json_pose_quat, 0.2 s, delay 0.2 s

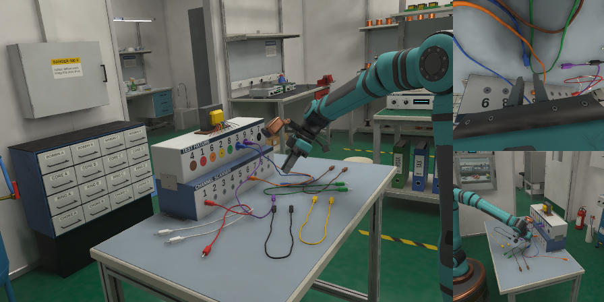R 679 -203 66, 37 41 -83, -74 67 0, 20. Camera -41 804 481, 68 -68 -26, -72 -69 -9
{"arm": {"position": [0.679, -0.203, 0.066], "rotation": [0.265, -0.387, 0.875, 0.120], "gripper": 0.020}}

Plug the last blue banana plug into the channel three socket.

{"arm": {"position": [0.681, -0.203, 0.028], "rotation": [0.373, -0.338, 0.851, 0.149]}}
